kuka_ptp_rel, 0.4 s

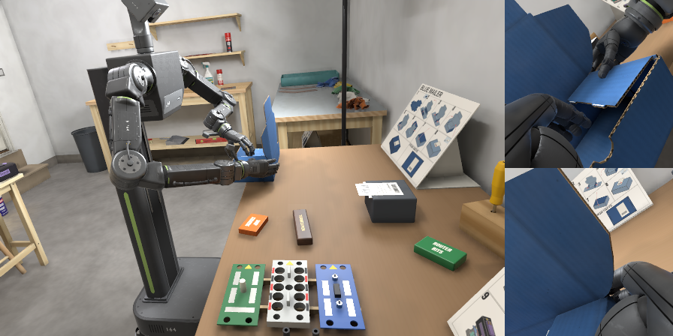R joints 8 46 -41 102 131 -9 -7, 468 -97 938, 8 98 -20, 99 -10 -7, 78, tips 13 -7 103, 17 78 107, 3 90 105, -10 90 102, -23 88 86. L joints 38 40 -89 132 -11 -68 71, 364 11 920, 25 -15 -96, -84 46 -29, 75, tips 13 5 105, 18 -83 106, 3 -83 105, -10 -83 103, -24 -83 88. Torso joints 815. Base. Camera 619 -1187 1360, -16 91 -38, 99 14 -10

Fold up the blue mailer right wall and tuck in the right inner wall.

R: PTP_REL {A1 0.06, A2 -0.04, A3 0.00, A4 -0.12, A5 0.02, A6 -0.07, A7 0.01}
R: GRIP(76.2)
R: SET_index({index_x 0.6, index_y 2.7, index_z 0.0})
L: PTP_REL {A1 -2.72, A2 1.39, A3 -2.31, A4 -0.72, A5 -17.98, A6 10.61, A7 5.18}
L: GRIP(74.7)
